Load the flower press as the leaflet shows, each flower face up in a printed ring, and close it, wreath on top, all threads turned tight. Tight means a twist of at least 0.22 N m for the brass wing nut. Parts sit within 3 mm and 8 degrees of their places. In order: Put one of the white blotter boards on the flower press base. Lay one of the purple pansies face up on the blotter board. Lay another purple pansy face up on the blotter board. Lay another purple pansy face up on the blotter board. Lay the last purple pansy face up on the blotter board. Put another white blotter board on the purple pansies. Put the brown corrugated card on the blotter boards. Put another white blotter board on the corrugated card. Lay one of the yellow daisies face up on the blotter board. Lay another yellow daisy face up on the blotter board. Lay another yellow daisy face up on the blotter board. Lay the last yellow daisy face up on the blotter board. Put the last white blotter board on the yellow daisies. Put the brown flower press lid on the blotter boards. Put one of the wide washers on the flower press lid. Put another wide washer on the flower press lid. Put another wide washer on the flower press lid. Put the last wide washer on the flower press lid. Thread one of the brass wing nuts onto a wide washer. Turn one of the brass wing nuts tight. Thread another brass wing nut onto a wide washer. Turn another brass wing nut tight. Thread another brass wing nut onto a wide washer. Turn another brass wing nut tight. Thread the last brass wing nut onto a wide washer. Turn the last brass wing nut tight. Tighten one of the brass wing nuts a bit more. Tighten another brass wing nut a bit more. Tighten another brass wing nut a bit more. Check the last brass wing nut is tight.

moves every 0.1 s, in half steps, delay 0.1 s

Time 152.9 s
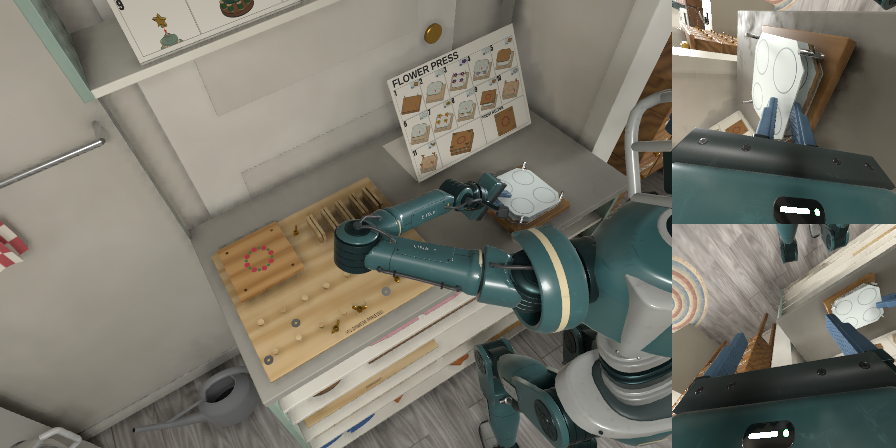C552 R659670420500600500401500485110e727635394 L579735435569561539446579470020e486678368

L478498487
L479498488
L487500494
hold
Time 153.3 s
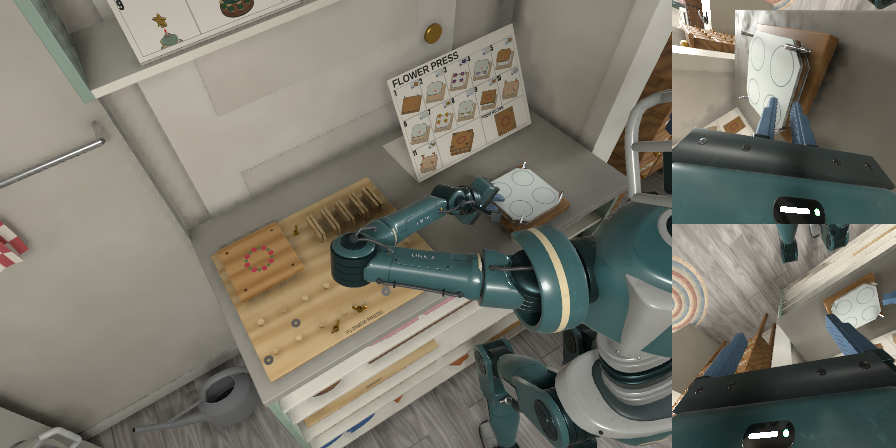C552 R659670420500600501401500485110e727635394 L574735432569561539446579470020e484680361

L500500500
hold
L500496500
L500482500
L496470495500498497540
L482474470495492479540
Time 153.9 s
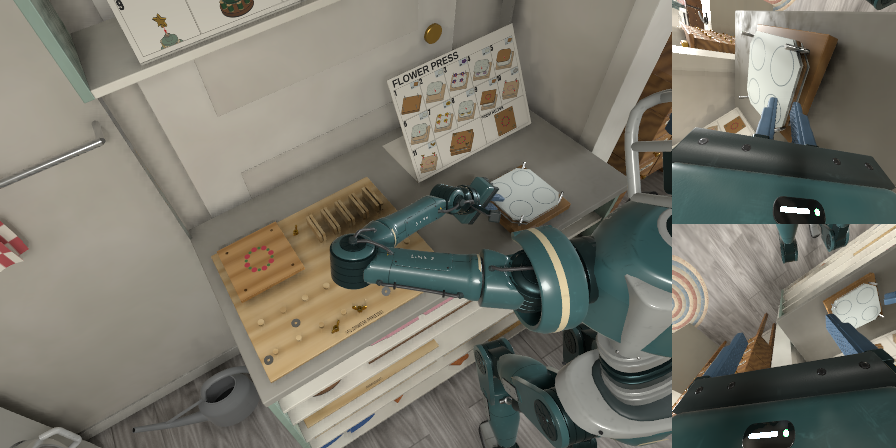C552 R659670420500600500401500485110e727635394 L574734432569561538446579470020e484679360

L463484445489484460540
L453488432488480452540
L451488434488480452540
Re502500501 L450488435486480451533e521508377
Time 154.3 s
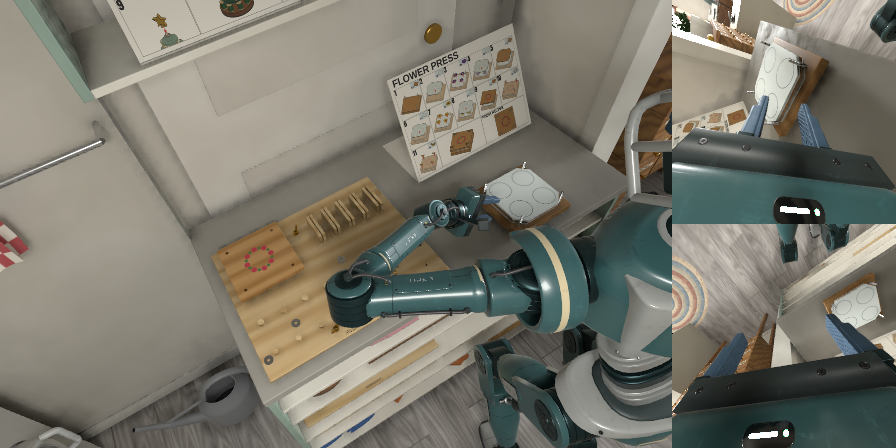C552 R659670420500600500401500485110e727635394 L567729422578546542470587460047e483683339

L445488429485478445500e536514371
L441484424486478441500e553530366
L438484422484478440500e566530373
L435484422484476437500e578530384
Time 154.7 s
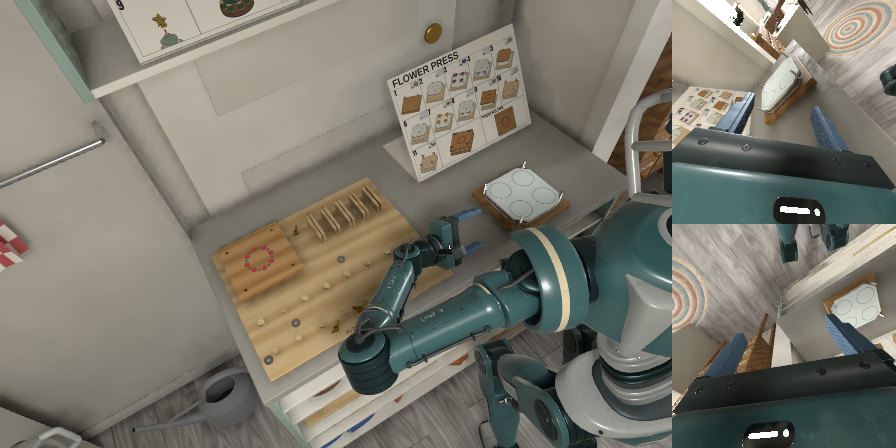C552 R659670420500600500401500485110e727635394 L555726406583519553513585449080e491686311

L433486428484476440500e578522404
L431488434484478440500e568512428
L426490438482478438500
L423492446482478438500
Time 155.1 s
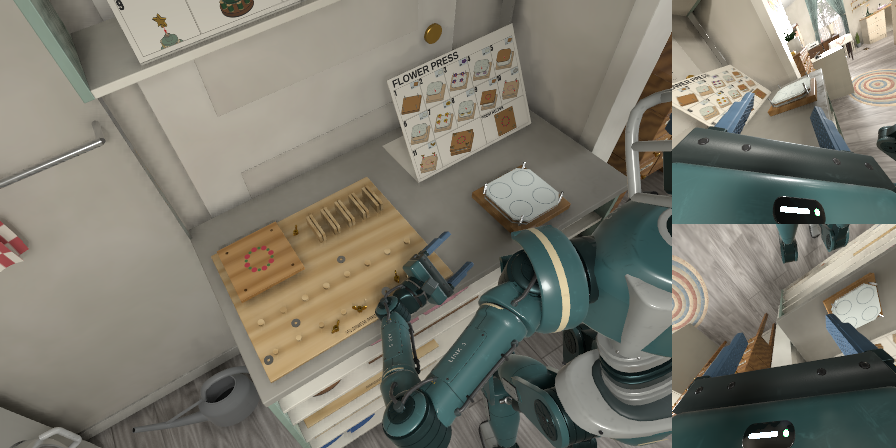C552 R659670420500600500401500485110e727635394 L542723392575493566553566447080e507691289

L420492453484478437500e527484475
L416492460484478437500e517476483
L411494466482478438500
L410494471482478438500
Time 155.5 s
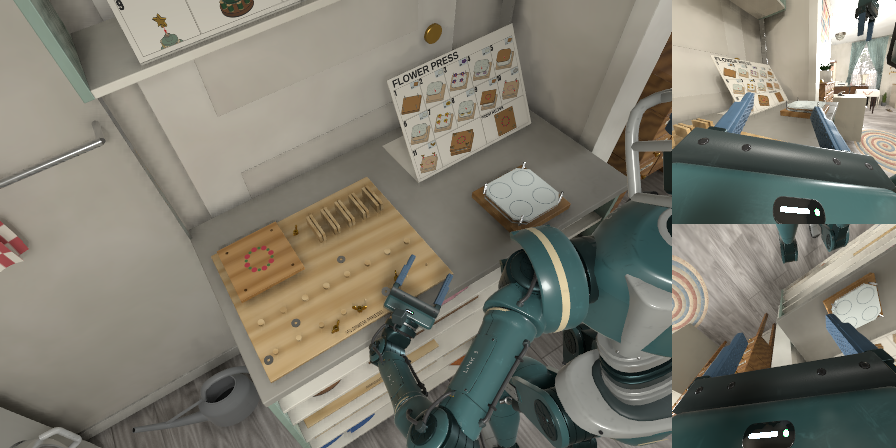C552 R659670420500600500401500485110e727635394 L523721379549470582587521455080e515687282

L404496476484478437500e497472500
Re500500500 L398498484484476437500e476454517
L396500495482476438500e473454520
L393500502482476438500e474454523
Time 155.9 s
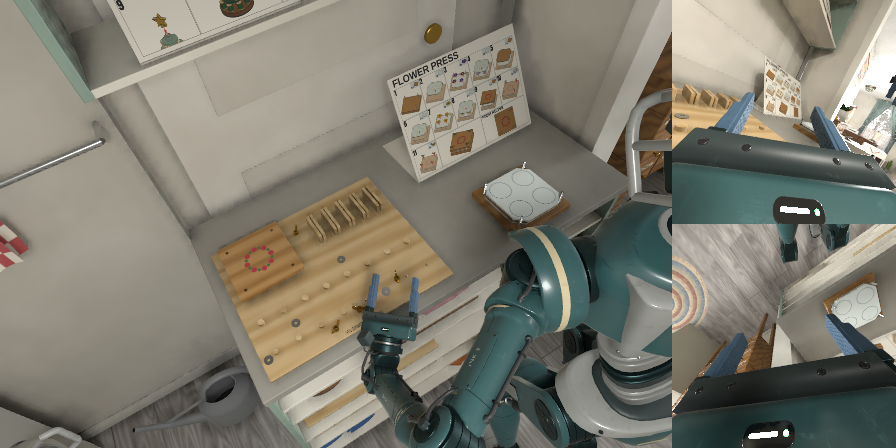C552 R659670420500600501401500485110e727635394 L502720374518465592592474472080e514680282

L393500510484476440500e474456526
L391502516484476437500e482462522
Re499496494 L391504523484476437500e486466520
L390504527484476437500
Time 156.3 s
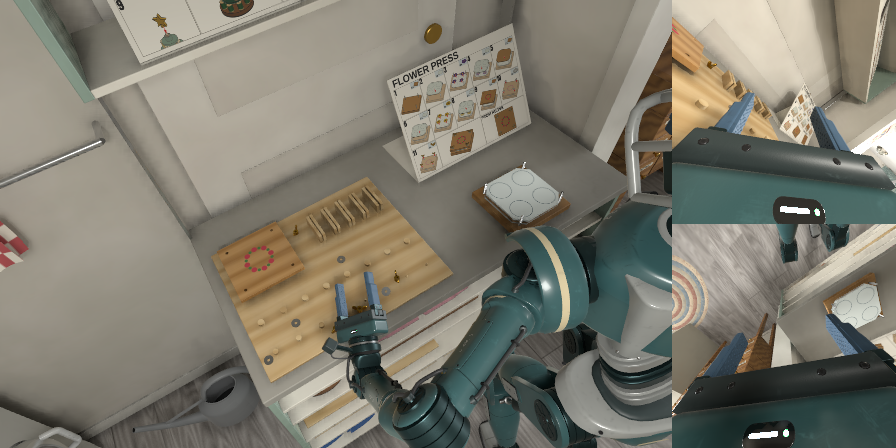C552 R659670420500600500401500485110e727635394 L478720375487477596574433494080e510671287

L389506532484476437500
L390506530482476438500
L393506530482476438500
L396508529482476438500
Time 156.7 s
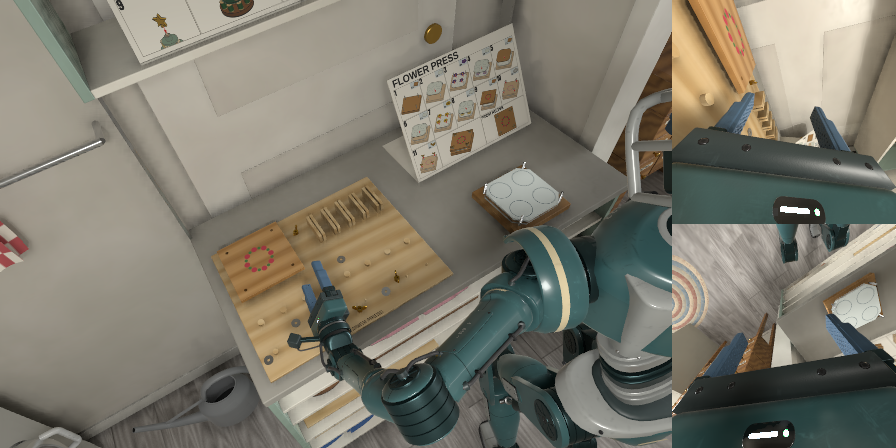C552 R659670420500600500401500485110e727634394 L454721381463501593535408515080e506663292

L403514526484476440500
L415522523485478445500
L446538518489486463500
L476552510
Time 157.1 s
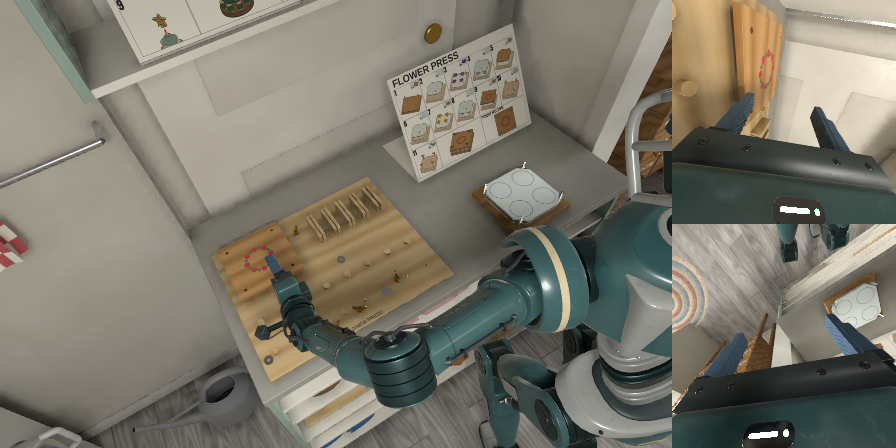C552 R659670420500600501401500485110e727634394 L432723385454530584490405528080e500656303

L492540504
L498516503
L500504503
hold
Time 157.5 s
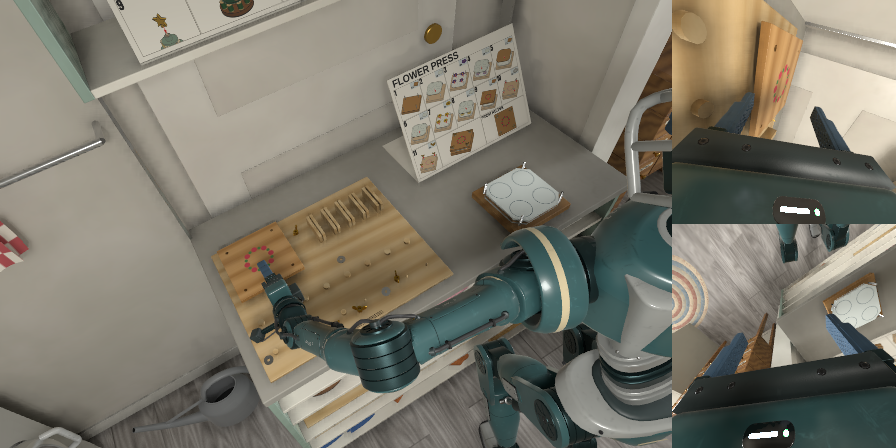C552 R659670420500600501401500485110e727634394 L429731387454534582483406530080e496660307

hold
hold
hold
L501508508
L500516514
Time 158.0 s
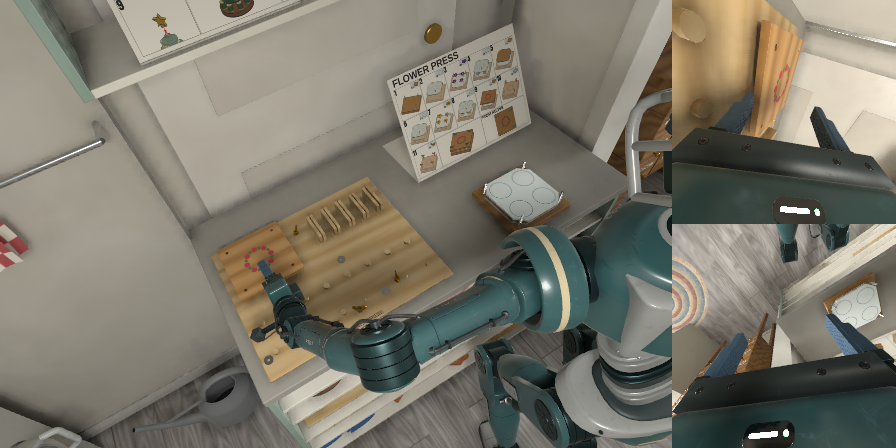C552 R659670420500600501401500485110e727634394 L429731387454534582483406530080e496660307

L497516510
L499512504
L500506500
hold
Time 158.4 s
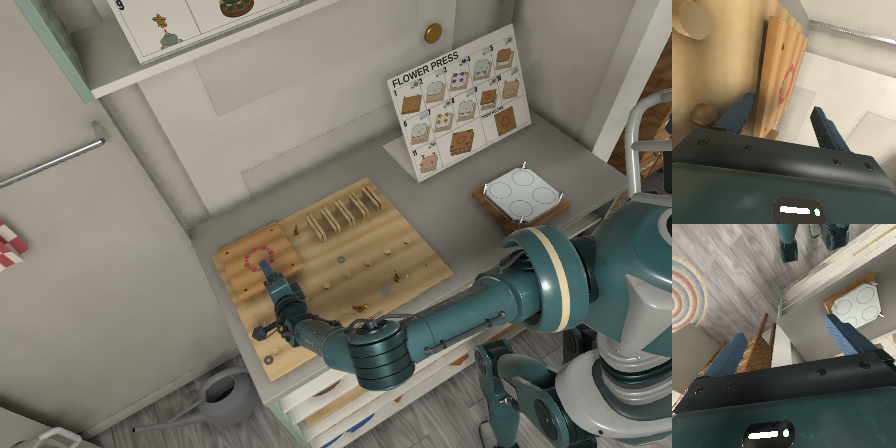C552 R659670420500600501401500485110e727634394 L429734389455534582483406530079e494662308

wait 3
L499500502
L498498503
L494498508
L494500513
L494500513
